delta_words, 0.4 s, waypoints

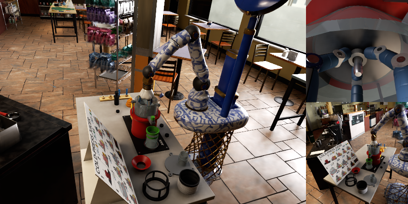R 17 700 1127, 0 100 0, -64 0 -77, 24, tips 0 -18 146, 18 10 146, -18 10 146. Base. Camera 878, 4 50 87, 100 -9 0

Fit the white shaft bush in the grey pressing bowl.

R up 23 open 7t500496500i504502500m496501500 B500500500
